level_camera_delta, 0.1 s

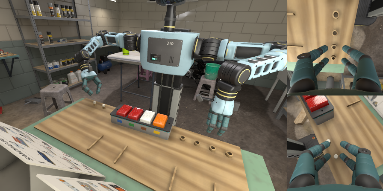R -272 356 701, 38 79 -48, -79 0 -62, 24, tips 18 -20 131, 19 20 131, -19 20 131, -19 -20 131. L 290 344 409, 0 100 0, 38 0 92, 34, tips 19 25 131, 19 -25 131, -19 -25 131, -19 25 131. Base. Camera 464, 2 47 89, 100 -4 0

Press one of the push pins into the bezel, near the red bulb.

R495514502500501499502t500498500i500501500m500502500r500498500 L500500500500500500501t500500500i500500500m500499500r500500500 B500500500
